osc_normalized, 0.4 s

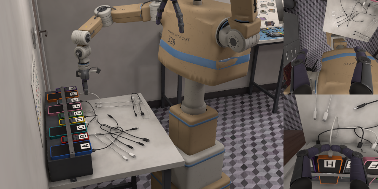R 415 -399 105, 3 -1 -100, 26 96 0, 0, tips 0 -9 130, 0 7 130. L 255 124 559, 0 0 -100, 0 -100 0, 126, tips 0 75 146, 0 -74 147. Base. Camera 975 1108 870, -46 -77 -44, -85 52 -2

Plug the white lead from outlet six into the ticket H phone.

[0.048, -0.009, -0.005, 0.003, 0.005, -0.011, 0.99, 0.000, 0.000, 0.000, 0.000, -0.013, -0.007, -0.005, 0.001, 0.000, 0.000, 0.000, 0.000, -1.00, 0.000, 0.000, 0.000, 0.000, 0.000, 0.000, 0.000, 0.000, 0.000]
